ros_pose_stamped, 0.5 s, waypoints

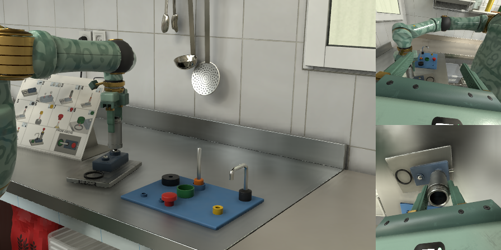R 551 -63 144, -1 0 -100, 95 30 -1, 43. L 399 149 351, -5 -100 -7, -99 6 -12, 110. Base. Camera -638 -1153 546, 80 54 -24, 56 -83 1
right_pose: {position: {x: 0.5513, y: -0.0632, z: 0.1443}, orientation: {x: -0.590, y: -0.807, z: 0.005, w: 0.003}}
right_gripper: {position: 0.0434}
left_pose: {position: {x: 0.3994, y: 0.1486, z: 0.3507}, orientation: {x: 0.471, y: -0.559, z: 0.499, w: 0.465}}
left_gripper: {position: 0.1100}
base: {forward: 0.0000, left: 0.0000, turn_left: 0.000}

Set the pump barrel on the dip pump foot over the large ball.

right_pose: {position: {x: 0.5539, y: -0.0613, z: 0.1367}, orientation: {x: -0.592, y: -0.806, z: 0.004, w: 0.003}}
right_gripper: {position: 0.0378}
left_pose: {position: {x: 0.3990, y: 0.1483, z: 0.3509}, orientation: {x: 0.471, y: -0.559, z: 0.499, w: 0.465}}
base: {forward: 0.0000, left: -0.0002, turn_left: 0.000}
